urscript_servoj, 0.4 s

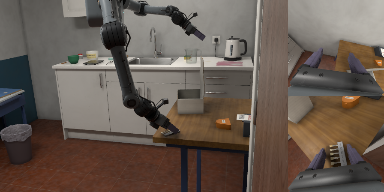R joints 15 63 -95 82 31 5 -120, 311 -373 24, 63 37 -68, 51 -86 0, 68. L joints 64 66 -76 115 -33 -34 -80, 594 257 399, 76 -20 -62, -25 -97 0, 81. Torso joints 677. Base. Camera 194 -1681 572, 0 96 -28, 100 -1 -5
servoj([0.2584, 1.1058, -1.6604, 1.4360, 0.5432, 0.0823, -2.0975]) # right
rq_move(71) # right
servoj([1.1148, 1.1482, -1.3211, 2.0075, -0.5738, -0.5892, -1.3967]) # left
rq_move(35) # left
set_torso([0.677])
set_base([0.000, 0.000, 0.0000])

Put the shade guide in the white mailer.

servoj([0.2555, 1.0876, -1.6593, 1.4038, 0.5426, 0.0985, -2.0946]) # right
set_base([0.000, 0.000, 0.0001])
